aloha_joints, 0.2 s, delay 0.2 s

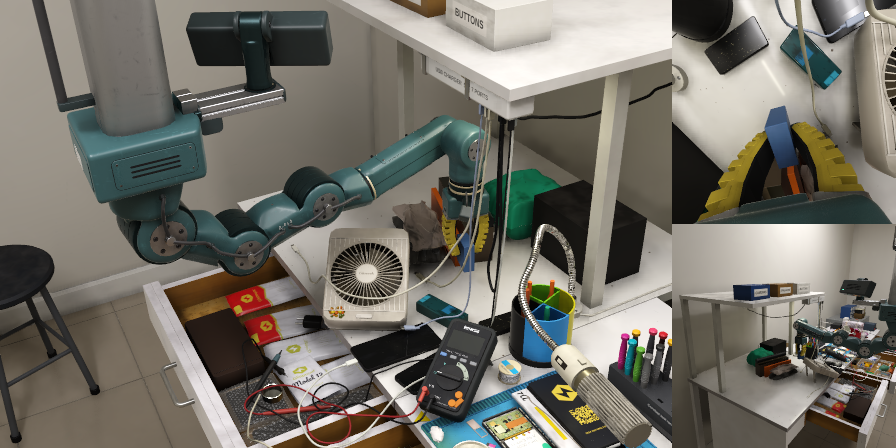R joints -5 57 34 14 0 -105 111, 580 -14 97, 1 0 -100, -96 29 -1, 21. Torso joints 135. Base. Camera -192 -1179 1006, 34 79 -52, 90 -43 -6
[-0.079, 0.997, 0.601, 0.241, 0.000, -1.832, 1.940, 0.22, 0.135, 0.000, 0.000, 0.000]

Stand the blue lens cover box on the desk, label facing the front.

[-0.190, 1.078, 0.595, 0.232, 0.003, -1.900, 1.472, 0.19, 0.135, 0.000, 0.000, 0.000]
